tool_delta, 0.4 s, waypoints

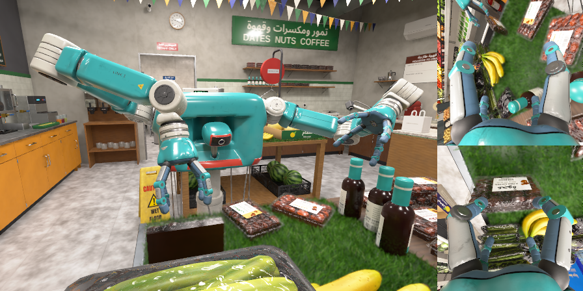R -68 206 410, 18 93 -32, 82 -32 -47, 95, tips 0 -54 123, 54 0 123, 0 54 123, -54 0 123. L 371 117 574, -73 58 -35, -23 27 94, 126, tips 0 73 123, 73 0 123, 0 -73 123, -73 0 123. Camera 369, 0 22 98, 100 0 0

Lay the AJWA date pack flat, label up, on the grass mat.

R509487540500500501489t500505500i493500500m500493500r507500500 L500500500
